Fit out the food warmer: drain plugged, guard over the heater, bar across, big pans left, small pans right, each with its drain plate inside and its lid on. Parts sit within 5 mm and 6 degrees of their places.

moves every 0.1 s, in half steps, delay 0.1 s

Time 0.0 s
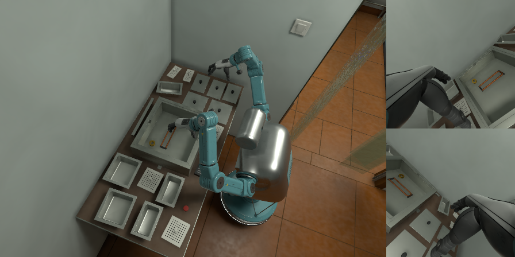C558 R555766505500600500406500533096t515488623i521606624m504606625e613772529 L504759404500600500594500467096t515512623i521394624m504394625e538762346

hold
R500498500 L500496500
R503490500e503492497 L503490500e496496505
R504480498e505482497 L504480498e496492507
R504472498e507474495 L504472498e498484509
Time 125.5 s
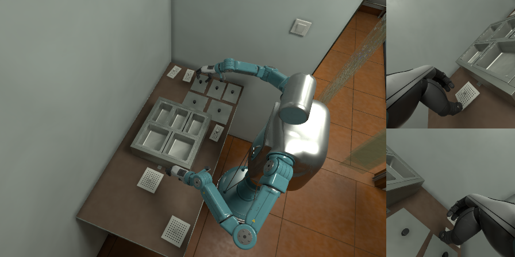C558 R535803533480598507409479534039t515519624i521574625m504574625e637780528 L497803365481598510586521454040t515480624i521426625m505425625e567761288

hold
B503498503
B511491511
B522482522
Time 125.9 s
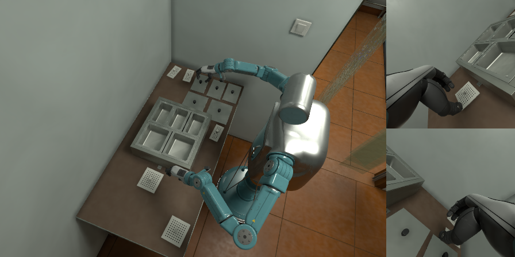C558 R534803532480598507408479534039t515519624i521574625m504574625e636780529 L497803365482598510586521454040t515480624i521426625m505425625e567761289

B532473532
B539467539
B544464543
B545464543
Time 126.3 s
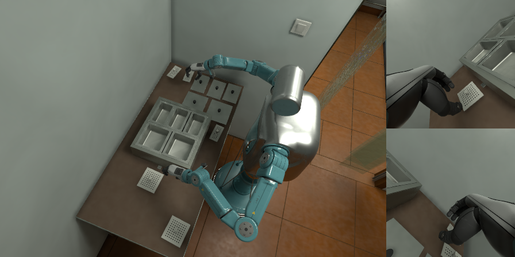C558 R514803537479598505406479526039t515519624i521574625m504574625e617780542 L492803367481598508590521462040t515480624i521426625m505425625e569761297

B542467541
L500500500 B535472535
B526478527
B516487516
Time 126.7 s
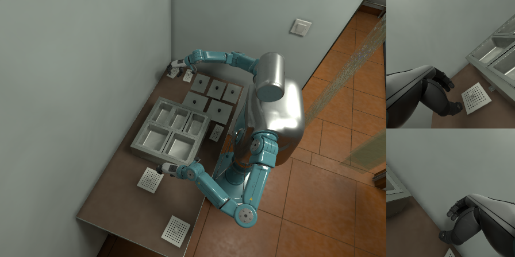C558 R486804541479598503403479514039t515519624i521574625m504574625e587780558 L484804369480598506594521474040t515480624i521426625m505425625e570761309

hold
hold
hold
hold
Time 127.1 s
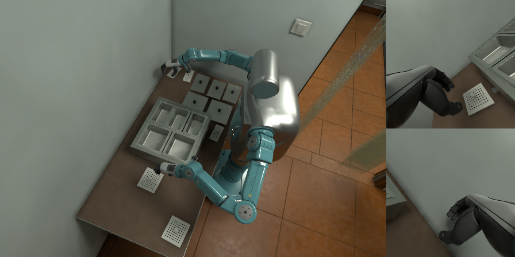C558 R479803540479598502403479511039t515519624i521574625m504574625e579780561 L483803369480598505595521476040t515480624i521426625m505425625e570761311

hold
hold
hold
R502506513500508497500t500503500i500497500m500496500
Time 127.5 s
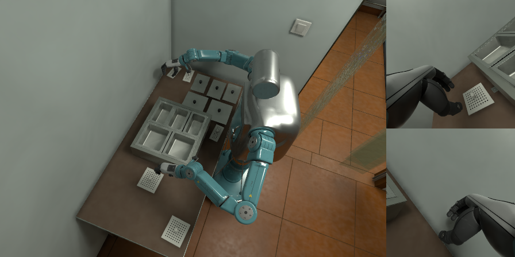C558 R480803540479598502403479511039t515519624i521574625m504574625e580780561 L483803369480598505595521476040t515480624i521426625m505425625e570761311

R502514525498518493500t500504500i500496500m500495500
R501520538498526487500t500504500i500496500
R503522545498530485500t500503500i500498500m500499500
R503524551499532483500t501512498i500493499m500497499
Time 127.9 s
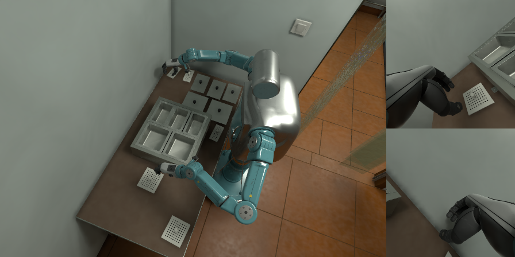C558 R480806545484599503404484522032t515523624i521570625m504570625e579780560 L483803369480598505595521476040t515480624i521426625m505425625e570761311

R505526552499534483500t500499500i500500501m500499500
R504528554500536484500t500506499i500495499m500497499
R504528554500536484500t499495501i500503500m500501500
R505528552502536486500i500502500m500502501
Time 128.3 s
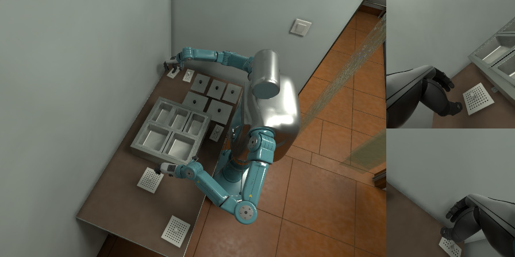C558 R481811556497600504411495545025t516527623i521567625m504568625e575780558 L483803369480598505595521476040t515480624i521426625m505425625e570761311

R505526552502536489500m500502501
R505526555502536494500
R507526556503534497500
R508528555502534501500
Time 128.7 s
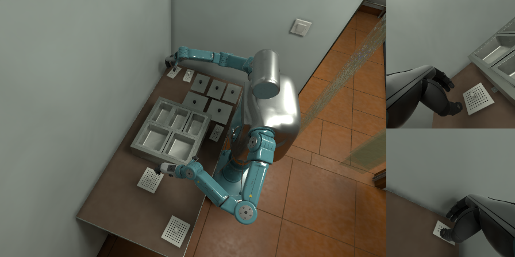C558 R483817568507600504426502567029t515525624i521569625m504569625e570780556 L483803369480598505595521476040t515480624i521426625m505425625e570761311

R508528555500536503500
R506528553500536506500
R506526553501536508500
R509528553499536507500
